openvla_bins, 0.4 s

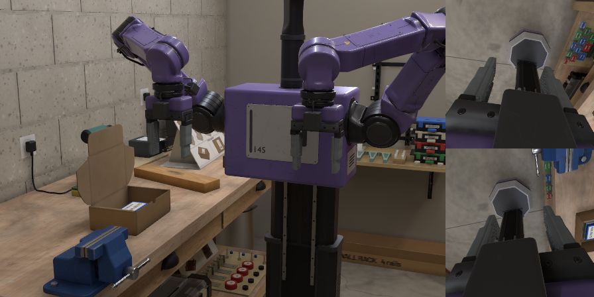R -120 4 1282, 0 98 22, -91 -9 40, 70. L 189 33 1150, 1 98 21, -91 -8 40, 70. Base. Camera 1487, 0 -98 -22

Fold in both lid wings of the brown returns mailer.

128 128 129 128 128 128 189 127 128 128 128 128 128 190 128 128 80
